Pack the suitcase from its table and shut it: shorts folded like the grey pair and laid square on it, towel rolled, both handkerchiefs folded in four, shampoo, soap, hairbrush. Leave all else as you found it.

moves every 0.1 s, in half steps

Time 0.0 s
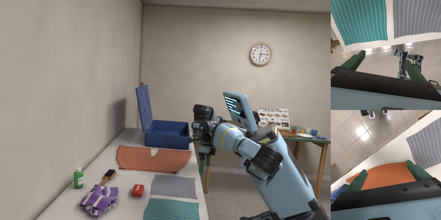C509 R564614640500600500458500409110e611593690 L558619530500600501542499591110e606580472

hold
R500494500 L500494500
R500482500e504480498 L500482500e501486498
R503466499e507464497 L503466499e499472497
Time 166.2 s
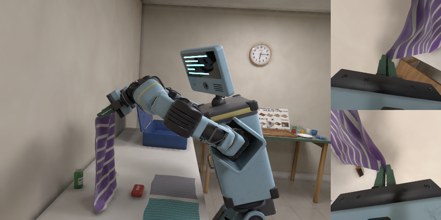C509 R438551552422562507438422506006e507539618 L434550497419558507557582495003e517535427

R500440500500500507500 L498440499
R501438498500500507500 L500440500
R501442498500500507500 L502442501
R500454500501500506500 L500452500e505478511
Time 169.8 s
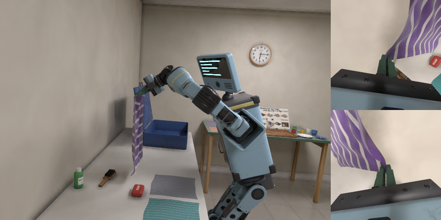C509 R470534626418557508443418506006e541531687 L464534571418557507557582494003e548528503

B489467500
B490469499
B491472499
B491474500
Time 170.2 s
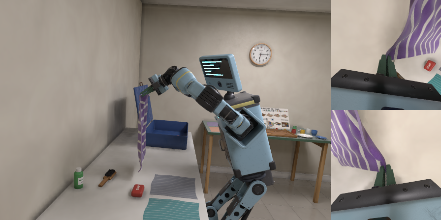C509 R475534638418557508443418506006e547531700 L469534583418557508557582494003e553528516

B492476500
B493479500
B494482500
B495485500
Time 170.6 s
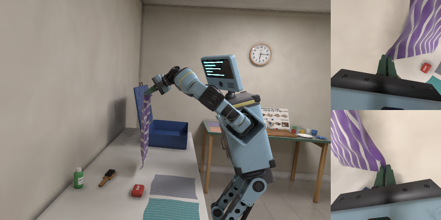C509 R479534648418557508443418506006e551531709 L474534593418557508557582494003e557528525

B496488500
B497491500
B498494500
hold
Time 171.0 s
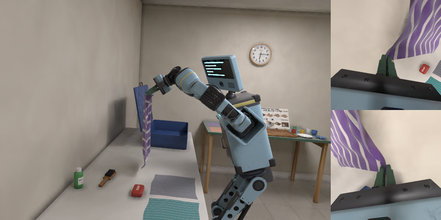C509 R481534651418557508443418506006e552531713 L475534596418557508557582494003e559528529

hold
hold
hold
hold
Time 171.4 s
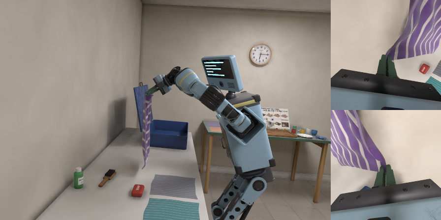C509 R480534650418557508443418506006e552531713 L475535596419557508557582494003e559528529

hold
R494500513 L494500513
R484500528 L483500525
R473502544501500503500 L474500543501500503500
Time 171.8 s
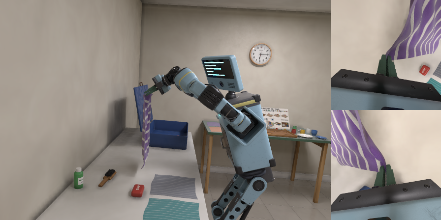C509 R478534654418557508443418506006e552531715 L473534599418557508557582494003e557528532

R466502554 L466500554
R462500556 L462502556
R462500554501500503500 L461500551501500503500
R462502549 L460502548
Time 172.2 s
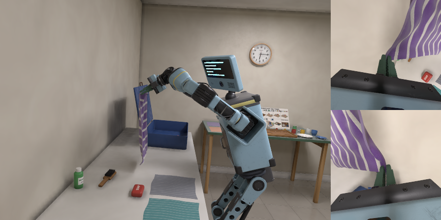C509 R470535667417555508445417505006e553534722 L465535611417556508556583495003e551527543

R462502546 L460502545501500503500
R458502544501500503500 L458502544e479498553
R457504543 L457502539501500503500e483498551
R456504540501500503500 L457502536e485504548
